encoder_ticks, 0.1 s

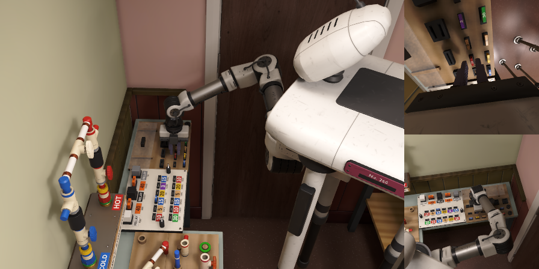R joints 57 103 -111 108 -83 66 103, 710 -61 37, 0 1 -100, -84 -55 0, 18. Torso joints 619. Base. Camera -33 845 1156, 42 -62 -66, -82 -57 1
2701,3222,788,3277,1109,2801,3222,18,619,0,0,2048

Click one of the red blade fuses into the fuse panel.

2697,3212,775,3274,1095,2791,3227,11,619,0,0,2048
